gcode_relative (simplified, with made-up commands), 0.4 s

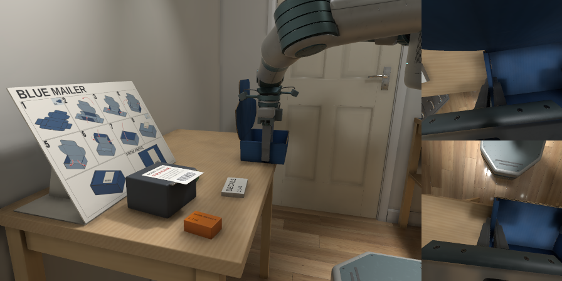R 556 -86 780, 1 -1 -100, -2 100 -1, 9. L 544 128 782, 0 1 -100, 1 -100 -1, 9. Base. Camera 441 1036 1055, 30 -92 -24, -95 -31 0

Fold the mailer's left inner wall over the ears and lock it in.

T1 G91 G1 X45.6 Y-10.9 Z1.4 A0.0 B-0.1 C-0.8 S0.5
T2 G91 G1 X48.5 Y-12.3 Z2.5 A0.2 B-0.3 C-1.0 S0.0
M100 (base) 0.1 -0.3 -0.1
